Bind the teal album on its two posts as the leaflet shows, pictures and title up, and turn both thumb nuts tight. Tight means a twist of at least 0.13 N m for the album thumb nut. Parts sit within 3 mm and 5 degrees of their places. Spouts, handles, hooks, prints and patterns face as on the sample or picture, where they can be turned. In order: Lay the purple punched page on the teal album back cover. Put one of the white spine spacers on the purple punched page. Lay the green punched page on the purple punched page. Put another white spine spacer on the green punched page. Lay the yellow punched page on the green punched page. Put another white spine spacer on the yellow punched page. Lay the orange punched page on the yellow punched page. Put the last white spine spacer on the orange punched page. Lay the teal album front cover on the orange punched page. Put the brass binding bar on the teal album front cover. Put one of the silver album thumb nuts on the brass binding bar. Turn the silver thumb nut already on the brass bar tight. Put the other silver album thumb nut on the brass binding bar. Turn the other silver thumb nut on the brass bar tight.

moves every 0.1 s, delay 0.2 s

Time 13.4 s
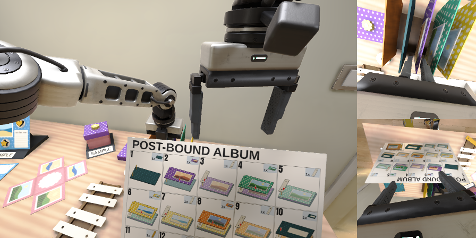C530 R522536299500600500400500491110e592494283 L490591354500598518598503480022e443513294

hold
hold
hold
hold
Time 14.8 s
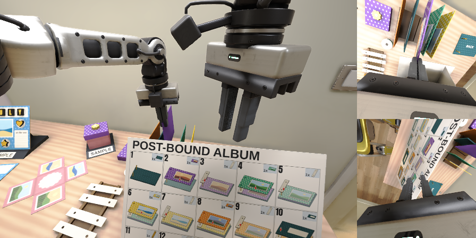C530 R522536299500600500461500592022e590486276 L489561350513599503599488492001e440505291

R494497505505515506500 L497471491487491490500
R492496507508507509500 L498476491487491490500
R490495509511507511500e512505495 L498477491487490490500
R489494510512507511500e513508498 L498476491487490489500
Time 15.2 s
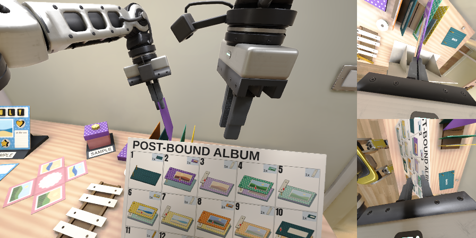C530 R521535301494600506504495600022e590482271 L488546346528595487596473510001e439504290

R489494511511507511500e511506497 L498475491487490489500
R489494511511507512500e510504494 L498477492487491490500
R489493510512507512500e510505496 L498479492487491490500
R490493510512508512500e510507499 L498485492487490490500
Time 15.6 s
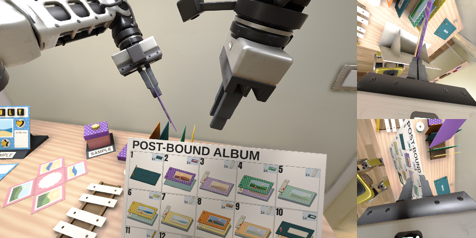C530 R516533305479595524517480596022e595484269 L487535342546585474587462530001e437505291

R489493511511508512500e507504498 L497491492487490490500
R489493511511508511500e505501496 L497494492487490489500
R490493510511507511500e504502497 L497494493488491489500
R491493510512507512500e504504500 L497494493488491490500
